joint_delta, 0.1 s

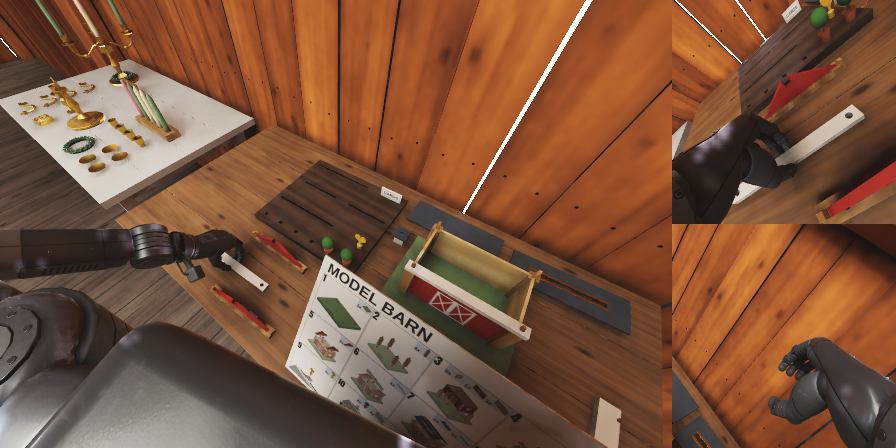R joints 79 93 -39 122 -94 61 -155, 407 -370 1291, 50 9 -86, 85 15 50, 40, tips 15 20 124, 21 74 125, 4 74 125, -12 75 122, -27 77 109. L joints 85 100 -130 117 39 -15 35, 277 422 817, 0 -1 -100, -97 26 0, 17, tips 16 -33 125, 22 -65 125, 3 -64 123, -10 -40 66, -22 -39 60. Torso joints 341. Base. Head 22 51. Camera 64 29 1426, 57 24 -79, 38 -93 0

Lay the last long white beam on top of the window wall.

R500500500500500500500501t500500500i500499500m500500500r500500500l500500500 L501500499499499500501485t499484495i500508498m501507497r500500500l500500500 E500499
